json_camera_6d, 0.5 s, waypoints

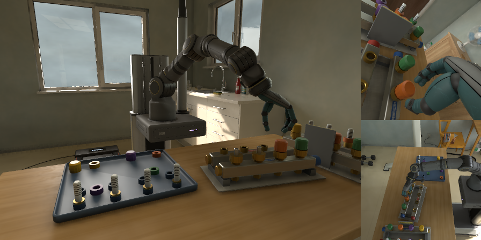R 276 24 611, 0 98 21, 95 6 -29, 31, tips 12 16 104, 19 59 105, 8 61 105. Base. Camera 307, 0 -98 -21
{"arm": {"position": [0.276, 0.024, 0.611], "rotation": [0.299, -0.198, 0.933, 0.954, 0.064, -0.292], "gripper": 0.031, "thumb": [0.012, 0.016, 0.104], "index": [0.019, 0.059, 0.105], "middle": [0.008, 0.061, 0.105]}, "base": [0.000, 0.000, 0.000]}

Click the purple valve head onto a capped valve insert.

{"arm": {"position": [0.075, 0.005, 0.661], "rotation": [0.179, -0.212, 0.961, 0.984, 0.040, -0.174], "gripper": 0.051, "thumb": [0.012, 0.007, 0.104], "index": [0.020, 0.071, 0.105], "middle": [0.005, 0.070, 0.105]}, "base": [0.000, 0.000, 0.000]}
